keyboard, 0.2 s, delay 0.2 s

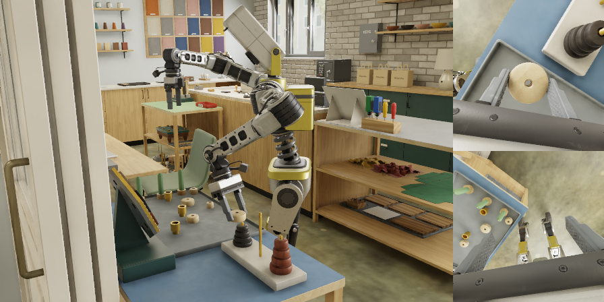R -230 235 1892, 0 100 0, 19 0 98, 110. L 19 524 1334, 32 91 -27, -65 0 -76, 58. Base. Camera 1417, -1 23 97, 100 3 0

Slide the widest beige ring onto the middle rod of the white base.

L> d2 r27 s38 x6
